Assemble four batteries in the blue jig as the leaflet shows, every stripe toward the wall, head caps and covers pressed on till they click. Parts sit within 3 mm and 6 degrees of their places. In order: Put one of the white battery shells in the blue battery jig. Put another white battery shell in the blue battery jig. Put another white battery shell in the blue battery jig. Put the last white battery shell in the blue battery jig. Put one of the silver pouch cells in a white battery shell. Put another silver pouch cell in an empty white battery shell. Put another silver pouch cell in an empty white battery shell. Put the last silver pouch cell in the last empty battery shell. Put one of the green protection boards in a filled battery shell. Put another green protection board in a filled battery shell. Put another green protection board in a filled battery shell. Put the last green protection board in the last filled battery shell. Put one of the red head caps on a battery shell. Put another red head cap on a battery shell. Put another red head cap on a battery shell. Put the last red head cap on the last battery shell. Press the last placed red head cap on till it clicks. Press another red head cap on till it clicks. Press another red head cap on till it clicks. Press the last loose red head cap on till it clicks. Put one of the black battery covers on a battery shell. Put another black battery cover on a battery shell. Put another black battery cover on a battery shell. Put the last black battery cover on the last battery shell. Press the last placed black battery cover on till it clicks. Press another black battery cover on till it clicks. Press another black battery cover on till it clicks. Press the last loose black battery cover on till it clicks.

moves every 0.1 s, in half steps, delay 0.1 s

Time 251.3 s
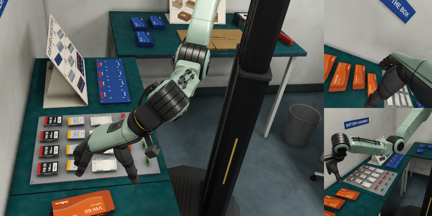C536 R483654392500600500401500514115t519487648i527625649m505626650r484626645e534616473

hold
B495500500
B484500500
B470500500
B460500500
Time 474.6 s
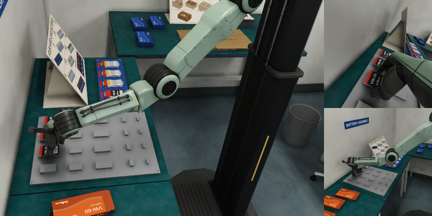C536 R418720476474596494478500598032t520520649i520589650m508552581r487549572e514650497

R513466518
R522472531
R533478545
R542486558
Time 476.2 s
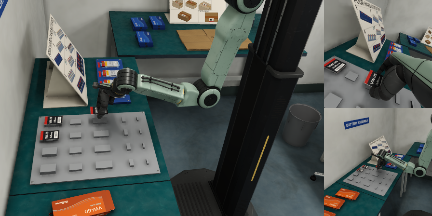C536 R456711532469595492477501597032t520520648i520589650m508552580r487550572e562682534

R525500588501502502500
R516500594501502504500
R510500596
R506500600501500502500
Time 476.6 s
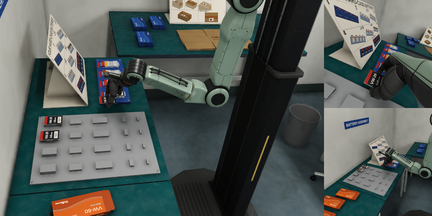C536 R461711552468594492477501597032t520520648i520589650m508552580r487550572e572683538

R504500604502500503500
R500500606
R500500606501502504500
R499502604
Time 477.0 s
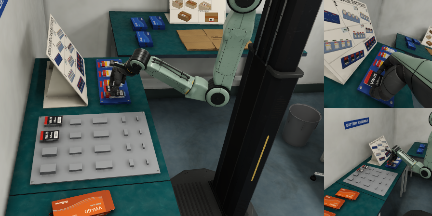C536 R462711574466594491477501597032t520520648i520589650m508552580r487550572e574683539

R500508602
R499514584
R499518567
R500520544501500502500
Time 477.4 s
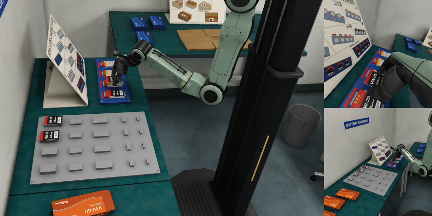C536 R462712596465593491477501597032t520520648i520589650m508552580r487550572e570683541

R499522526
R499516508
hold
hold
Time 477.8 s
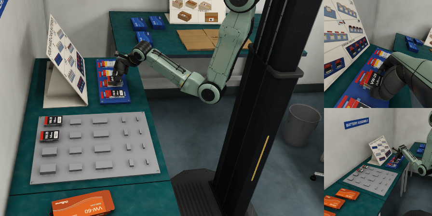C536 R462716602464593491477501597032t520520648i520589650m508552580r487550572e569683542

R500500500
hold
R498504501503502500500
R498510501
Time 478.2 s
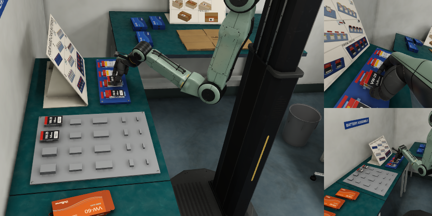C536 R462717602464593492477500597032t520520648i520589650m508552580r487550572e569683542

R499512498503500500500
R500512500
R500510500502500499500
R500508500
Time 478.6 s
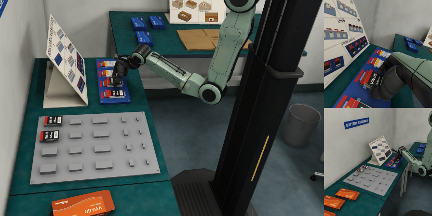C536 R461719603464593493478498597032t520520648i520589650m508552580r487550572e569683542

R500504500
hold
R503502500
Rt500505500i500496500r500501499
R503502500502500499500t500502500i500498500r500500499
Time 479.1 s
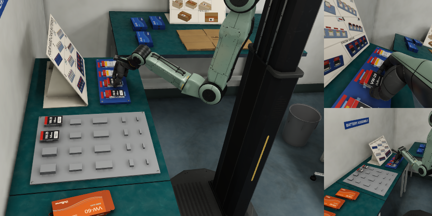C536 R462720603465593494478498598032t520520648i520589650m508552580r487550572e570683542

Rt499500500i501500500r500499500
Rt499499500i501500500r500499501
Ri500501500
Rt499498500
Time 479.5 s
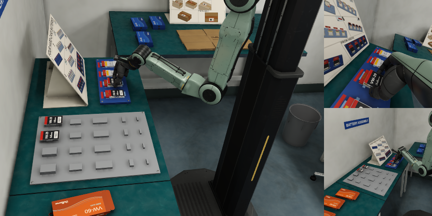C536 R462720603465593494478498598033t521520649i520591650m508552580r487549572e570683542

Rt499496500i500502500
Rt498492500i500507500m500500502r500500501
Rt498491500m500500505r500500504
Rt498491500m500500507r500499506
